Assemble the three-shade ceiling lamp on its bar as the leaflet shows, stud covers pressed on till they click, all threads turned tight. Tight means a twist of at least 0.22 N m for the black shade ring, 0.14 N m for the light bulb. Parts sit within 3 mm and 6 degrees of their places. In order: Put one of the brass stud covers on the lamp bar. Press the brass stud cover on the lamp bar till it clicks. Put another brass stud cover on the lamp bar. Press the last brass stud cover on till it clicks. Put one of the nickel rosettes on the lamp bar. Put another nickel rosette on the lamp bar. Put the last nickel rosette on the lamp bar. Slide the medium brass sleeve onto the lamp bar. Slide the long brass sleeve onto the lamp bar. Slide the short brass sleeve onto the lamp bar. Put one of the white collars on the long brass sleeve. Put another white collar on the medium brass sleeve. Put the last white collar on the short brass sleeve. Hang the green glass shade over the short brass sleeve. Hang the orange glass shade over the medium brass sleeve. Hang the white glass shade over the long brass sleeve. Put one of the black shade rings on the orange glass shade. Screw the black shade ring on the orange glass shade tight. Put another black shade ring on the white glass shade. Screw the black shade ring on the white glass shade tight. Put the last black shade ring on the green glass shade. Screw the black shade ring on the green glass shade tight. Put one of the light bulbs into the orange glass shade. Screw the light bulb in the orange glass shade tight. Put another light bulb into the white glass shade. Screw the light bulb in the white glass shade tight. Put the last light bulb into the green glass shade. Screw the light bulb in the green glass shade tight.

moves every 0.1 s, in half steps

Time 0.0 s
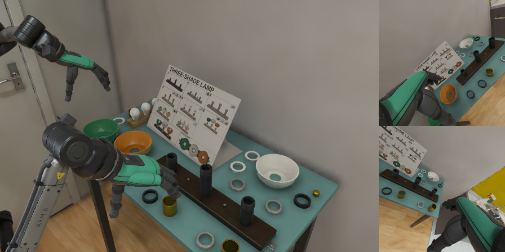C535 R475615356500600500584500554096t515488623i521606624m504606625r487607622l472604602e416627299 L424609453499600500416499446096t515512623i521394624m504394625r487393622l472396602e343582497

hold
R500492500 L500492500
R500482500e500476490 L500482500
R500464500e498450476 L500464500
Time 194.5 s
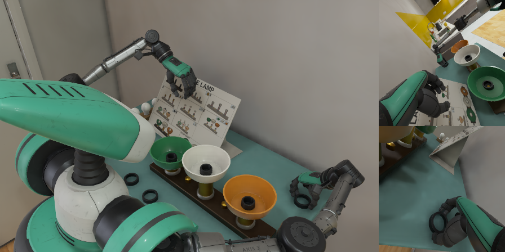C535 R594700430500600500451500587052t515513625i524582626m506579626r490540566l479539559e555646349 L492637499512599491419515557027t515475625i521432625m504433625r487432622l473429609e400624485

Rt500499500i500496500m500499500
Ri500495500
Ri500494500
Ri500494500
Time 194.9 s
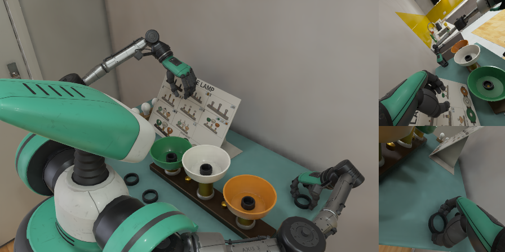C535 R594700430500600500451500587052t515511625i524577626m506578626r490540566l479539559e555646349 L492637499512599491419515557027t515475625i521432625m504433625r487432622l473429609e400624485

Rt500504499i499499499m500498499
Rt500510499i499498499m500496499r500500499l500500499
Rt501514499i499496499m500494499r500500497l500500497
Ri499494499l501500497
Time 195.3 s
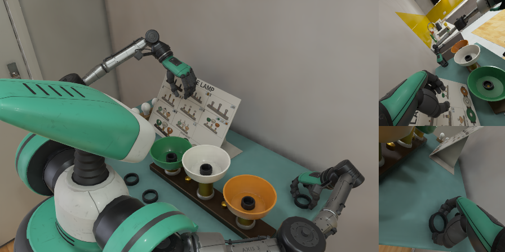C535 R594700430500600500451500587049t515513624i524577625m506577625r490540565l479539558e555646349 L492637499512599491419515557027t515475625i521432625m504433625r487432622l473429609e400624485

R500498500t501512499i499493499m500493499r500500497
R500494500r500500497l501501498
R498482498l500500498
R495466497500498498500r500500497l500500498
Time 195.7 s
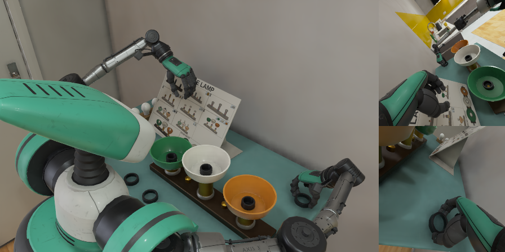C535 R594698430500600500450500587048t515513624i524577625m506576625r490540561l479540555e555645348 L492637499512599491419515557027t515475625i521432625m504433625r487432622l473429609e400624485

R487446494500490498500r500500497l500500498
R476430488500482500500
R461418482500472502500
R449412476500464500500i500493499r499501498l500501498e506466477
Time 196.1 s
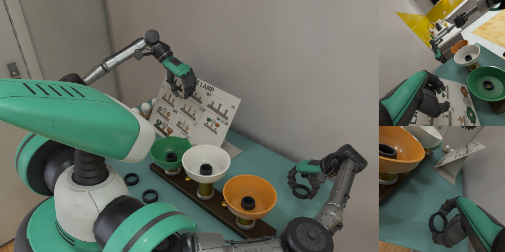C535 R588684427500600500438500579048t515513624i524577625m506576625r491540558l479540553e556641345 L492637499512599491419515557027t515475625i521432625m504433625r487432622l473429609e400624485

R441408473500458500500e505464479
R436408470498454500500e504462487
R432412469498450502500t500512499r500501499l500501499
R429418465498448502500
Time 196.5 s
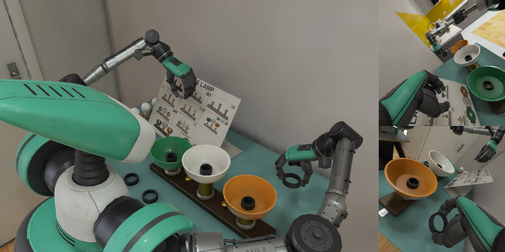C535 R575666421501600500416501555048t515513624i524577625m506576625r490541556l478541551e557634341 L492637499512599491419515557027t515475625i521432625m504433625r487432622l473429609e400624485

R423430464498446502500
R417446461498440502500r500502499
R410466458498436502500
R406482457498432502500e501498492
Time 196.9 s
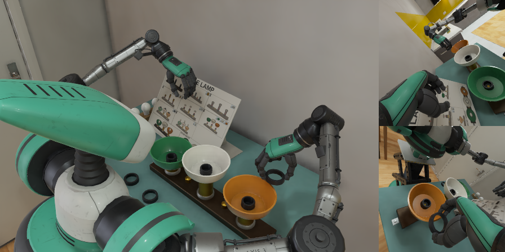C535 R558656413501600501401501516048t515513624i524577625m506576625r490543556l478542551e557631339 L492637499512599491419515557027t515475625i521432625m504433625r487432622l473429609e400624485

R410500458498436502500e501502492 Le498492498
R423514462498442502500e500508490
R441526471498456502500
R458536481498470502500
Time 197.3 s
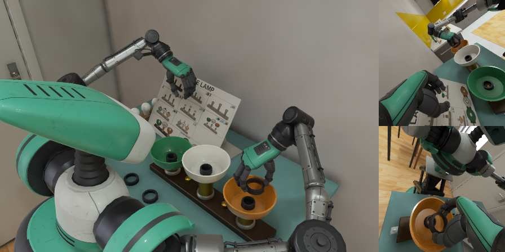C535 R544659407501600501402501482048t515513624i524577625m506576625r490543555l478542551e557632337 L492637499512599491420515557027t515475625i521432625m504433625r487432622l473429609e400623485

R476536490498484502500
R491530495
R498518498
R500508500
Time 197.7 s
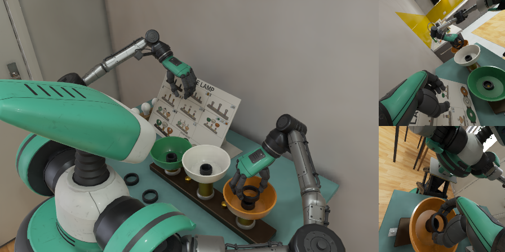C535 R541665406500600500403500475048t515513624i524577625m506576625r490543555l478542551e557635336 L492637499512599491419515557027t515475625i521432625m504433625r487432622l473429609e400623485

hold
hold
hold
R498508498504500501500
R497518496509500503500
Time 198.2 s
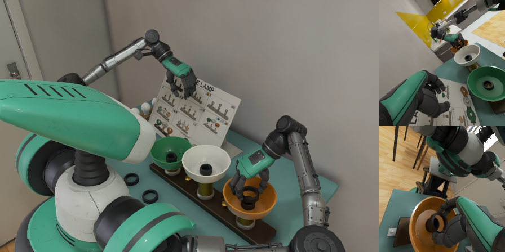C535 R541666406500600502403500475048t515513624i524577625m506576625r490543555l478542551e557636336 L492637499512599491419515557027t515475625i521432625m504433625r487432622l473429609e400623485

R497526496509500503500
R497528496506500501500
R498526498
R498522500
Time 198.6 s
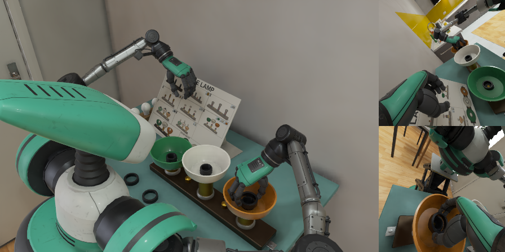C535 R541671406499600505403500475048t515513624i524577625m506576625r490543555l478542551e557638333 L492637499512599491419515557027t515475625i521432625m504433625r487432622l473429609e400623485

R500518500
R500514498
hold
hold
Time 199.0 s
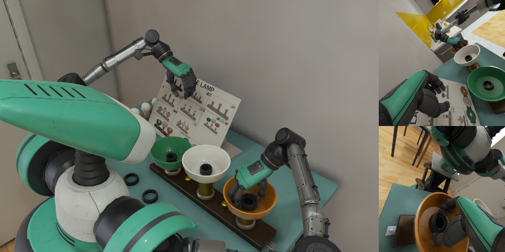C535 R541673406499600506403501475048t515513624i524576625m506576625r490543555l478542551e557639333 L492637499512599491419515557027t515475625i521432625m504433625r487432622l473429609e400623485

R500502500500542500500t502516498m500493498e498494462
R500502500500584500500t502522497i499491499m500491497
R500502498500606500500
R500502498500608500500i498490499m500490497
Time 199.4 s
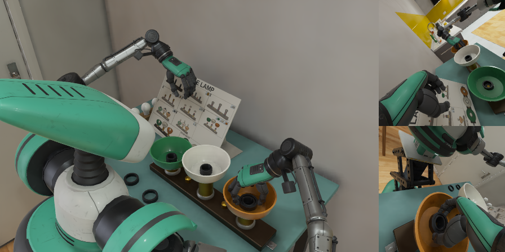C535 R541674406503600505404501529048t514513624i525576625m506576625r490543555l478542551e556638321 L492637499512599491419515557027t515475625i521432625m504433625r487432622l473429609e400623485

R500502498500610500500
R500502498502610500500
R500502498502610500500
R500502498502608500500t504521496
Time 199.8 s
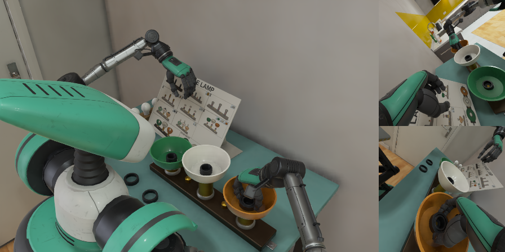C535 R541674406506600502451501587047t514514624i524577625m506576625r490543555l478542551e551637304 L492637499512599491419515557027t515475625i521432625m504433625r487432622l473429609e400623485

R500502498500608500500
R500502498500608500500
R498502498500610500500e502490498
R498502498500610500500
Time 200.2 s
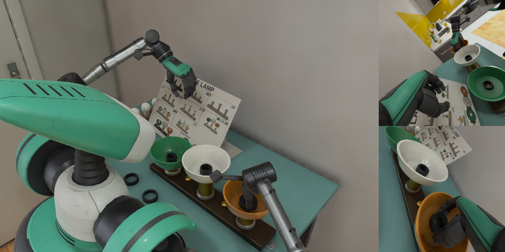C535 R541674406505600498524501597047t515515624i524578626m506577625r490543555l478542551e549635299 L492637499512599491419515557027t515475625i521432625m504433625r487432622l473429609e400623485

R498502498500610498500
R498502498500610498500
R498502498500610498500t503519497i498487498m500488497e534498606
R498502498498610500500
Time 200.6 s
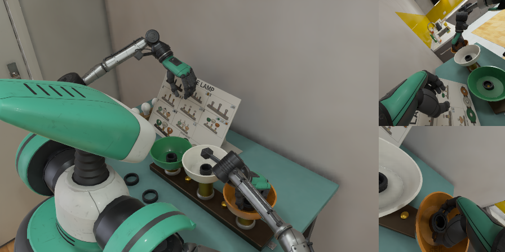C535 R542674406503600496584500554047t516515624i524578626m506577625r490543555l478542551e554635314 L492637499512599491419515557027t515475625i521432625m504433625r487432622l473429609e400623485

R498502498498608500500e520480618
R498502498498608498500e508448612
R498502500496608499500e495414604
R500500500496610499500e483402592
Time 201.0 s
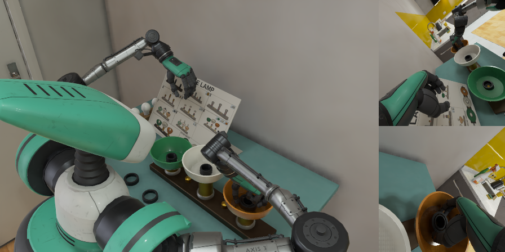C535 R541674406498600495598501482047t516515624i524578626m505577625r490543555l478542551e557626335 L492637499512599491419515557027t515475625i521432625m504433625r487432622l473429609e400623485

R500500498498610500500e472406578 Le500500500
R500500498498604500500t501519497i499488498e469418560
R500500500498568500500
R500500500498528500500e489480518
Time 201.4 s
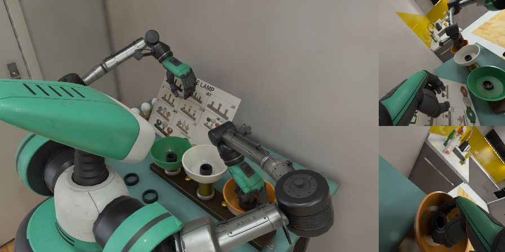C535 R541674406496600496572500431047t516515624i524577625m506576625r490543555l478542551e552610347 L492637499512599491419515557027t515475625i521432625m504433625r487432622l473429609e400624485

hold
R500500498500500500500
R500500500t500515498i499492499m500492498
Rt500505500i500497500m500497500
R500498500t500499500i500501500m500501500e496490501
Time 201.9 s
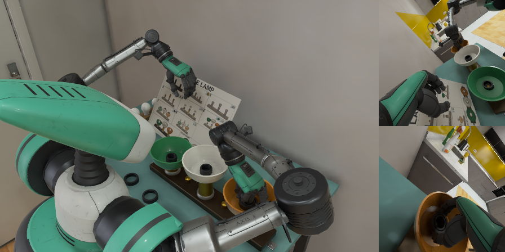C535 R541674406496600496572500430049t516513624i525577626m506576625r490543555l478542551e551609348 L492637499512599491419515557027t515475625i521432625m504433625r487432622l473429609e400623485

Rt500499500i500501500m500501500e494488503
R500498500500490500500t500499500i500502500m500502500
R500498500500456500500t500498500i500502500m500502500
R500500500502418500500t500495500i500506500m500507500r500499501l500499501
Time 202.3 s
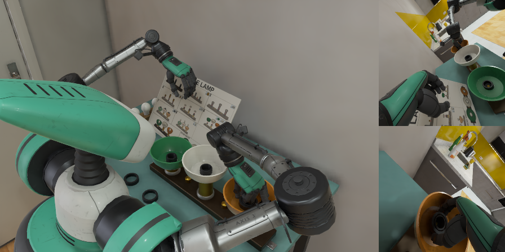C535 R542674406496600495584500446054t516511624i525580626m505579625r490543556l478542551e551608346 L492637499512599491419515557027t515475625i521432625m504433625r487432622l473429609e400623485

R498500498502396500500t500492500i499509500m500511500r500499502l501497503e507494432
R498498498502390500500t499494500m501509500r500498506l500499504
R498498498502390500500t499497500m501504500r500499504l500499503
R500500498502392500500r500497504l500500506
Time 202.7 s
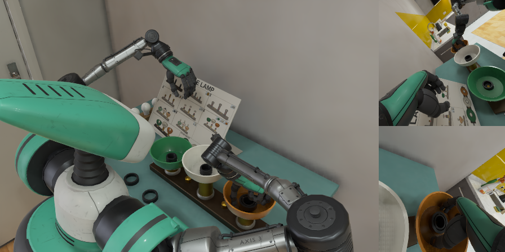C535 R541674406501600495598500519069t515504625i524588626m506589625r490541561l478540555e553609330 L492637499512599491419515557027t515475625i521432625m504433625r487432622l473429609e400623485

R500500498502392502500r500499505e496544377
R500500498502392502500
R500498498502392502500r500501503
R500500498502392502500
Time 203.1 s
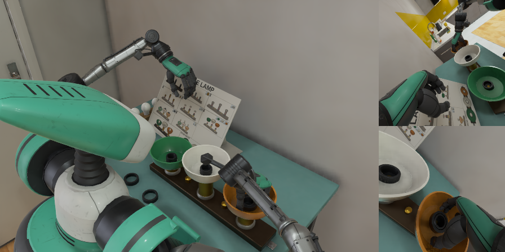C535 R541674405504600496558501581069t515504624i524588626m506588625r490540565l478539559e551619307 L492637499512599491419515557027t515475625i521432625m504433625r487432622l473429609e400623485

R500500500503394504500r500500501
R502500500503398504500
R502498500503402504500e489512482
R502498500503402504500 L500500500
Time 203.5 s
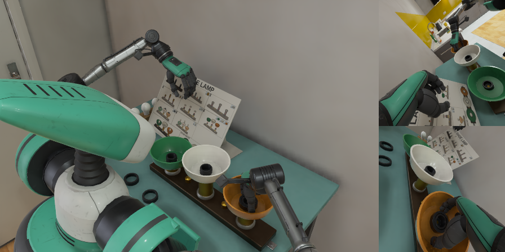C535 R541674405504600499490501600069t515504625i524588626m506588625r490540566l478539559e547626298 L492637499512599491419515557027t515475625i521432625m504433625r487432622l473429609e400623485

R502498502501400504500
R502500502501396504500
R500500502499392504500
R500498500499390504500e526478583
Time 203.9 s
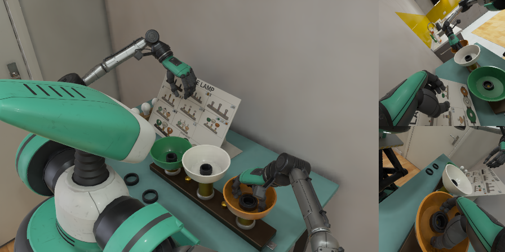C535 R541674405503600502426501567069t515504625i524588626m506588625r490540566l478539559e551624306 L492637499512599491419515557027t515475625i521432625m504433625r487432622l473429609e400623485

R500498500499390504500
R500498502498392502500
R498500502498392502500e515490603
R498500502498390500500
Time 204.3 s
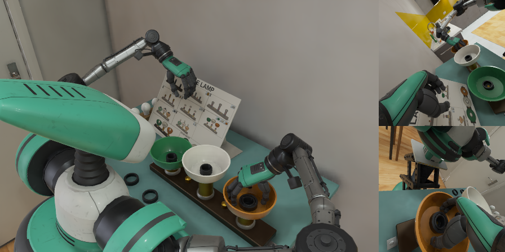C535 R541674406500600503400500498069t515504625i524588626m506588625r490540566l478539559e555621325 L492637499512599491419515557027t515475625i521432625m504433625r487432622l473429609e400623485

R498498500496390501500e500486595
R498500500496392501500e493482592
R500498500498392498500
R500498500498390498500e487486569
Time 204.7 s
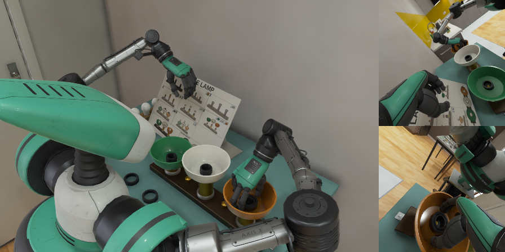C535 R541674406499600502429501429069t515504625i524588626m506588625r490540566l478539559e555618342 L492637499512599491419515557027t515475625i521432625m504433625r487432622l473429609e400623485

R500498500498390498500e485474557
R500498500498392498500e477456546
R500498500498418498500e479454530
R498498498498458498500
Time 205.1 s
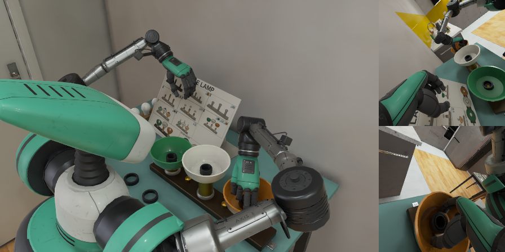C535 R541674406499600500487500401069t515504625i524588626m506588625r490540566l478539559e551612351 L492637499512599491419515557027t515475625i521432625m504433625r487432622l473429609e400624485

hold
hold
hold
Rt500505500i500496500m500495500
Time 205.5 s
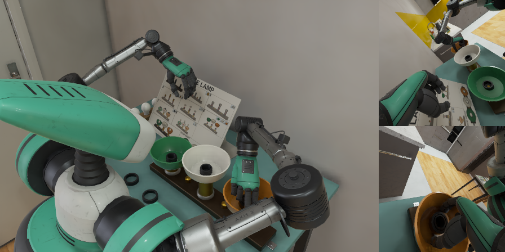C535 R541674406499600500488500401069t515504625i524588626m506588625r490540566l478539559e551611352 L492637499512599491419515557027t515475625i521432625m504433625r487432622l473429609e400623485

R500500500
Ri500496500m500495500
Rt500504500i500495500m500495500
Rt500504500m500495500
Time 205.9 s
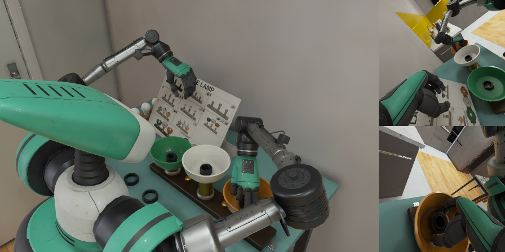C535 R541674406499600500488500401057t515510625i524582626m506581625r490540566l478539559e551611352 L492637499512599491419515557027t515475625i521432625m504433625r487432622l473429609e400623485

Rt500504500i500495500m500495500
Rt500504500i500495500m500495500
Rt500504500i500495500m500499500
Rt500501500i500499500
Rt500509499i500496499m500495498r500500499l501500499
Rt501516498i499493499m500491498r500500497l501500497
Rt501520497i499490499m500489498
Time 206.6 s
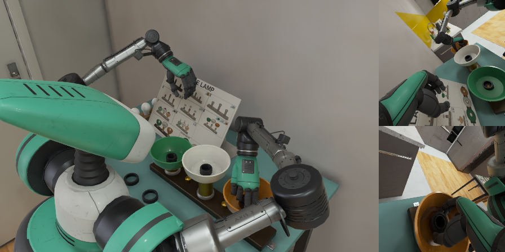C535 R541674406499600500488500401049t515514624i524578625m506578625r490540565l479539558e551611352 L492637499512599491419515557027t515475625i521432625m504433625r487432622l473429609e400623485

R500498500500526498500i499490499r500500497
R500500500500568498500t502521496i499488498m499488497r500500497l500500498e506508487
R500500500500598500500l501501498e510508472
R500500500500608500500i499489498r500500497l501501498
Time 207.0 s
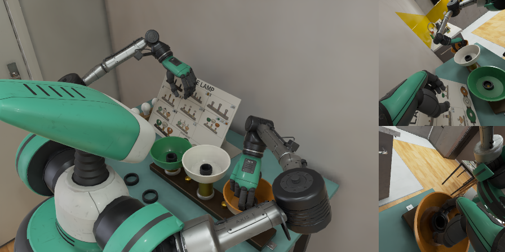C535 R541674406500600500451500413048t515515624i524577625m506577625r490540561l479540555e552612349 L492637499512599491419515557027t515475625i521432625m504433625r487432622l473429609e400624485

R500500500500610500500r500500497l500501498e513508443
R500500500500610500500
R502500500502610500500r500501498l500500498e509506419
R502500500502610500500e509522405
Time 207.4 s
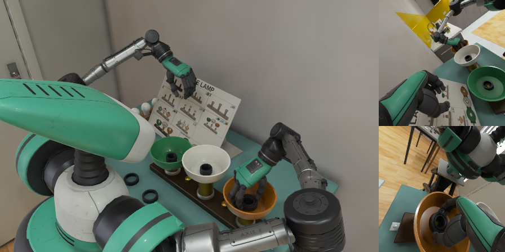C535 R541674406500600500404500471048t515515624i524577625m506577625r491540558l479541553e554614337 L492637499512599491419515557027t515475625i521432625m504433625r487432622l473429609e400623485

R502500500502610500500
R502500498500610500500r499501499l500501499
R502500498500610500500e483508399
R502500498500610500500
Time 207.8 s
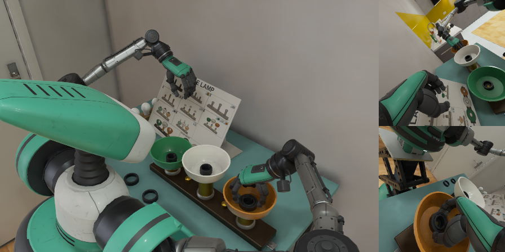C535 R541674406500600499411500546048t515515624i524578625m506577625r490541557l479541551e553617317 L492637499512599491419515557027t515475625i521432625m504433625r487432622l473429609e400624485

R500500498502608498500r500501499
R500502498502608498500
R500502498502606498500
R500500500500600498500
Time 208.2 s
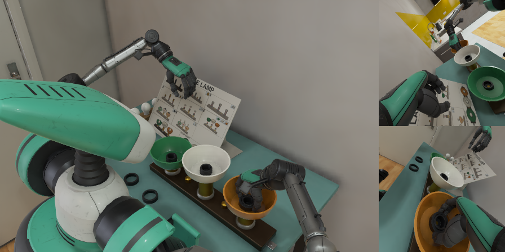C535 R541674406500600500467500594048t515515624i524578625m506577625r490542556l478541551e548621301 L492637499512599491419515557027t515475625i521432625m504433625r487432622l473429609e400624485

R500502500500596498500e491520473
R500502500500598498500
R500502498500600498500e509500515
R500500498500604498500
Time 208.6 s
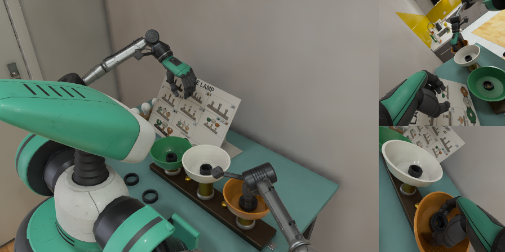C535 R541674406499600500534501594048t515515624i524577625m506577625r490542556l478541551e547623299 L492637499512599491419515557027t515475625i521432625m504433625r487432622l473429609e400623485

R500502500500608498500
R500502500500610498500e524440595
R500500500498610498500
R500500500498610498500e510438624
